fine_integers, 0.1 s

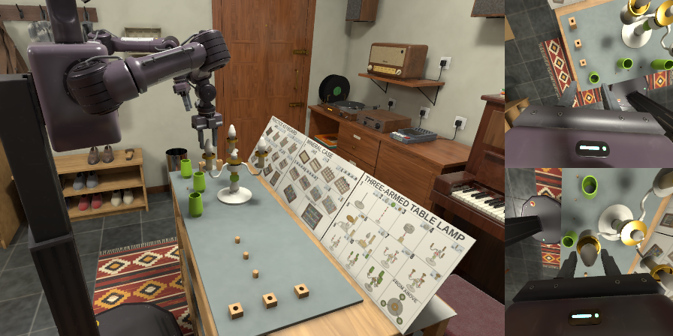R 468 27 294, 0 0 -100, 100 3 0, 46. L 530 361 369, 17 -11 -98, -53 -85 0, 46. Base. Camera -22 -1033 714, 50 76 -41, 84 -55 1
46825,2694,29362,21781,22553,-13,4576,53041,36149,36873,29492,-8390,3021,4580,0,0,0

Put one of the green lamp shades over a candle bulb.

46769,2701,32823,21773,22556,-39,7576,52995,36145,36910,29505,-8396,3025,4579,5,3,5
